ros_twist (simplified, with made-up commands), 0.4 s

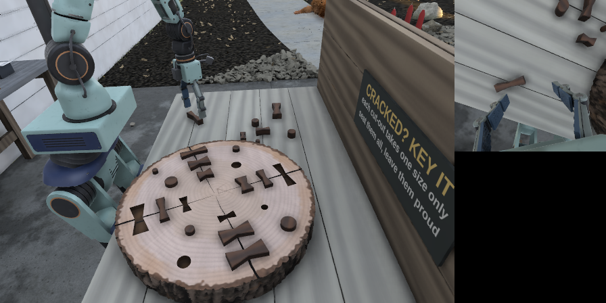R 288 217 82, 1 -1 -100, 60 -80 2, 106. Base. Camera 501 -721 574, -9 80 -59, 100 5 -8

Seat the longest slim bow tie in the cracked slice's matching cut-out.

twist: {linear: {x: -0.036, y: 0.117, z: -0.057}, angular: {x: 0.00, y: -0.01, z: 0.04}}
gripper: {position: 0.106}
cmd_vel: {linear: {x: 0.000, y: 0.000}, angular: {z: 0.000}}
